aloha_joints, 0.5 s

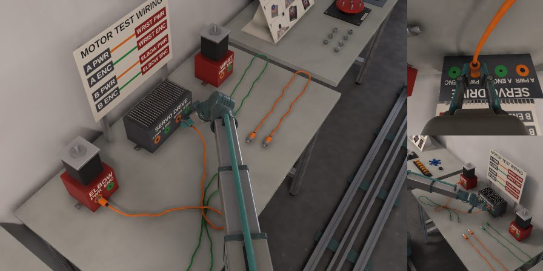R joints 50 83 188 180 33 -61 -61, 720 -628 62, 62 1 -78, -1 100 0, 19. Torso joints 648. Base. Camera 111 112 1152, 37 -51 -77, -81 -58 0
[0.872, 1.453, 0.188, 0.180, 0.579, -1.066, -1.069, 0.20, 0.648, 0.000, 0.000, 0.000]

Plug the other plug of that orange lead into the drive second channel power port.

[0.851, 1.455, 0.196, 0.188, 0.572, -1.055, -1.049, 0.00, 0.648, 0.000, 0.000, 0.000]
